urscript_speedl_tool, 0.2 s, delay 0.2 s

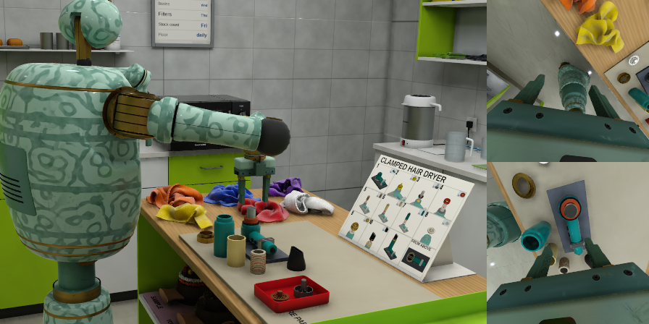R 42 472 1733, 0 100 0, 92 0 40, 63. L -342 360 2016, -1 100 -1, 85 0 -53, 86. Base. Camera 647, 1 21 98, 100 -3 0

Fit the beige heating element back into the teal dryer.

speedl(in_tool([-0.206, -0.071, 0.053, 0.00, 0.00, 0.00]), a=5) # right
rq_move(102) # right
speedl(in_tool([0.000, 0.000, 0.000, 0.00, 0.00, 0.00]), a=5) # left
rq_move(57) # left
set_base([0.000, 0.000, 0.00])
